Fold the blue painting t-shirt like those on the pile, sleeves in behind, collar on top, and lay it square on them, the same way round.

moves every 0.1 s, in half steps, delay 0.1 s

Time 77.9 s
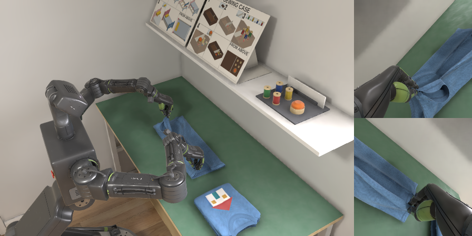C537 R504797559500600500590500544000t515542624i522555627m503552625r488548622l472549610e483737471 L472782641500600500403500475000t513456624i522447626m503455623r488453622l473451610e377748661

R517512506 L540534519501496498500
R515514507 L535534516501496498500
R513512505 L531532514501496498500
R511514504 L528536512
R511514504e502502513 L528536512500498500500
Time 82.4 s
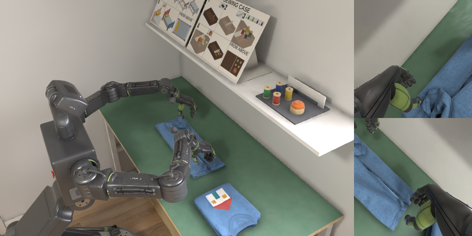C537 R512792561500600500581500559037t515521624i521573625m504573625r488573622l472575609e483736470 L498788647500600500402500481036t515479624i521427625m504428626r488427622l473425609e399750652

R487500506501496498500 L476498504500498500500 B505502493
R482500510500494500500 L468498507500494500500 B508503489
R477498512500494500500 L460498509500494500500 B510504486
R474498513500494500500e501492510 L456498509500494500500 B512504483
R472498514500494500500 L450498511500492500500 B513504482
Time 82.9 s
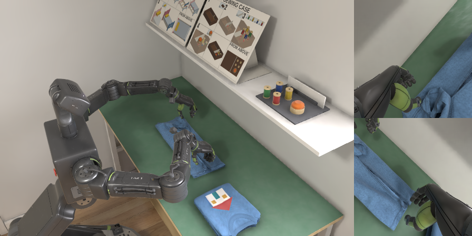C537 R512792561500600500581500559037t515521624i521573625m504573625r488573622l472575609e483736470 L497789647500600500402500481036t515479624i521427625m504428626r488427622l473425609e399750657

R470496513500492500500 L450498509500492500500 B514505482
R473498513500492500500 L452498509500494500500 B513505482
R476498512500494500500 L455498509500494500500 B512504483
R475498510500494500500 L459496507500494500500 B511503486
R481498507 L467496504 B508503489
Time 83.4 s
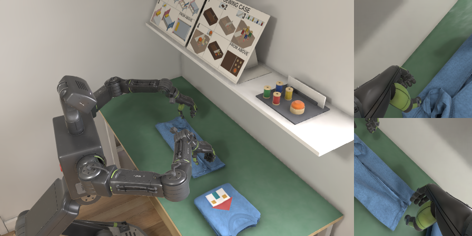C537 R512792561500600500581500559037t515521624i521573625m504573625r488573622l472575609e485735470 L498789647501600500402501481036t515479624i521427625m504428626r488427622l473425609e401751666

R488498503500498500500 L477498503499498502500 B506502492
R490496502 L487498501 B503501495
hold
hold
hold
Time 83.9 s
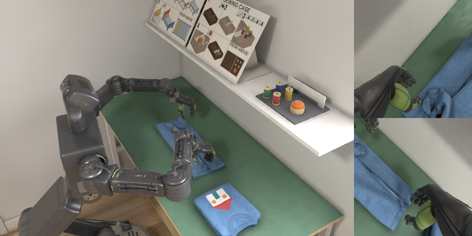C537 R512792561500600500581500558037t515521624i521573625m504573625r488573622l472575609e486735470 L498789647500600500402500482036t515479624i521427625m504428626r488427622l473425609e403751669

hold
hold
R495500496501488498500t500499500i500501500m500502500r500502500l500502500 L513498471500510500500t500501500i500499500m500498500r500498500l500498500
R488502493502476496500 L528498440499520502500
R487502490503472497500 L536496428501522503500
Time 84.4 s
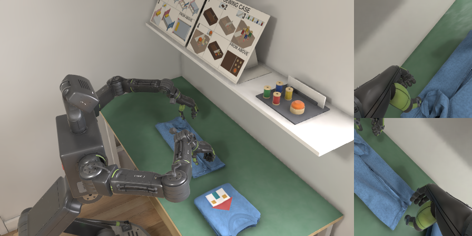C537 R511792561501600500577499563038t515520624i521573625m504574625r488574622l472576609e485735469 L500789643500600500401500487037t515479624i521427625m504427626r488426622l473424610e404751669

R489502491503470497500 L535496430501522503500t500501500
R488502493503470497500 L532498431499522502500
R487502494503470497500 L532498431499522502500
R488502493503470497500 L532496431500524500500
R488502493503472499500 L534496432502524501500e548494464
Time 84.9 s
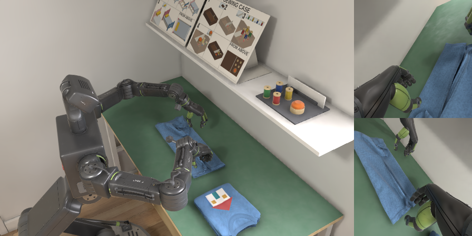C537 R508794559503600504557495582039t515520624i521574625m504575625r488575622l472576609e483737462 L510789624497600500400497508039t515480624i521427625m504426626r488425622l473423609e418752661

R488504493503472499500 L534498432501522503500e551494459
R488504493503472497500 L532500431499522502500e552496455
R490504493503474499500 L532500433499520502500
R489504495503476499500 L530502437502520501500
R493504497504480500500 L527506438501518503500
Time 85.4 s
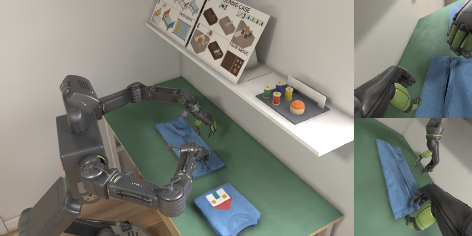C537 R506795558503600507533492594039t515520624i521574625m504575625r488575622l472576609e481739458 L519789606495600501404494529039t515480624i521427625m504426626r488425622l473423609e432751650

R495506498504484500500e497504492 L524512441501514503500
R496508500503488499500 L523516442501512503500
R496510500501492498500 L522518444501512503500
R496512500503492499500 L520520443501510503500
R496508500503492499500 L520518443503510503500
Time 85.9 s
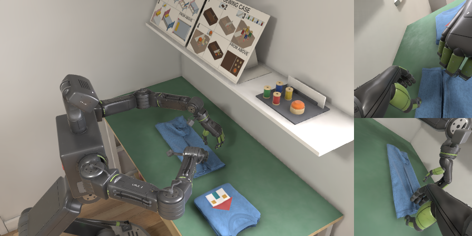C537 R505798557503599510521489597039t515520624i521574625m504575625r488575622l472576609e481741456 L526794590492600503409491541039t515480624i521427625m504426626r488425622l473423609e442752636

R496508500503492499500 L522518444503510503500
R497508503503492499500 L522516446501510503500
R497508503503492499500 L518516449501510503500
R495506502502494501500 L515512456501508503500
R496504500502496501500 L510508472502506501500
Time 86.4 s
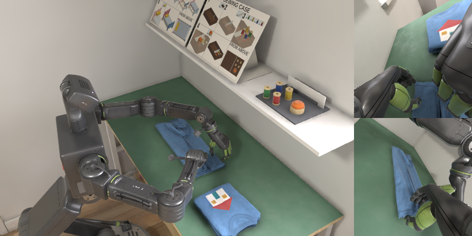C537 R504801558502599513514487598039t515520624i521574625m504575625r488575622l472576609e481744456 L533799575488599506414487549039t515480624i521427625m504426626r488425622l473423609e450752619

L505504485e508490477
R497500501 L501500494500502500500
hold
hold
hold
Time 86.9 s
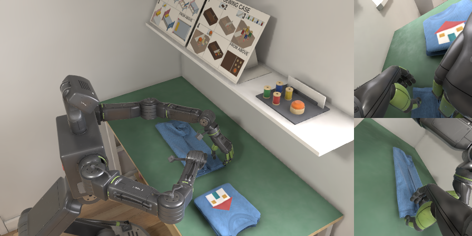C537 R504801558501599514513486598039t515520624i521574625m504575625r488575622l472576609e480745456 L534800572488599507415486551039t515480624i521427625m504426626r488425622l473423609e452751612

hold
hold
L497498503
hold
L497498503
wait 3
R497506501 L497506503
R497516501 L498516504
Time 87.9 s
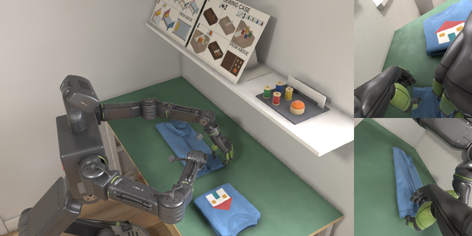C537 R504801557501599514513486598039t515520624i521574625m504575625r488575622l472576609e480745456 L534800572488599507415486551039t515480624i521427625m504426626r488425622l473423609e452751613

R499520502 L498520504e499502497
R499520502 L498520504e502498496
R497518501 L499518506
R497518501 L498518504
R499516502 L497516503
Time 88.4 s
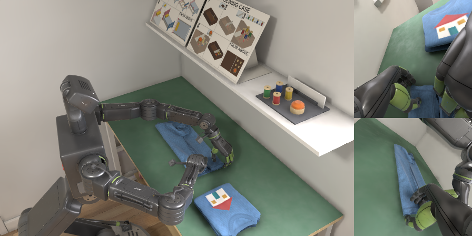C537 R504807557501599514513486598039t515520624i521574625m504575625r488575622l472576609e481748456 L534806573488599507415486551039t515480624i521427625m504426626r488425622l473423609e451752613

R499514502 L497514503
R497510501 L498510504
R497508501 L498506504
Rt500500501 Li500499501
hold
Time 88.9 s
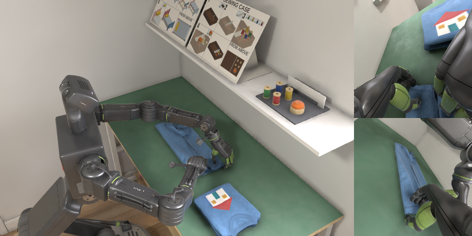C537 R504810558502599514513486598039t515520624i521574625m504575625r488575622l472576609e481749457 L535809573488599507415486551039t515480624i521427625m504426625r488425622l473423609e451754612

hold
R497508501496500500500t500505500i500495500m500496500r500495500l500494500 L496506505499500497500t500495500i500505500m500505500r500505500l500504500
R497508503491500500500e507492514 L495506507496500494500
R498506505t500505500i500495500m500496500r500495500e506490511 L493504506498500495500t500495500i500505500m500505500r500505500
R498506505497500501500i500495500m500496500r500495500l500495500 L493504506499500497500t500496500i500506500m500505500r500505500l500504500
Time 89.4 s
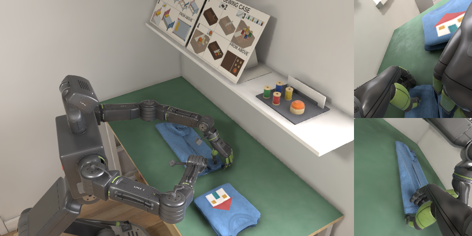C537 R504810558501600510513490599035t515521625i521570625m504571625r488571622l472571609e482748459 L535809573492600505415491552032t515476624i521428626m504430625r488429622l472427609e451755615

Rt500506500i500495500m500496501r500495500l500495500 Lt500496500i500507500m500505500r500505500l500504500
R497506503t500507500i500494500m500496501r500495500l500495500 L494504504t500496500i500508499m500506500r500505500l500505500
R496506505t500508499i500494500m500495500r500495500l500495500 L493504506t500495500i500509499m500506500r500505500l500505500
R498506505t500509499i500494499m500494499r500495500l500495500 Lt500495500i500508499m500506500r500505500l500506500
Rt500510499i500494500m500494500r500495500l500495500 L494502504501500503500t500495500i500506500m500506500r500505500l500506500
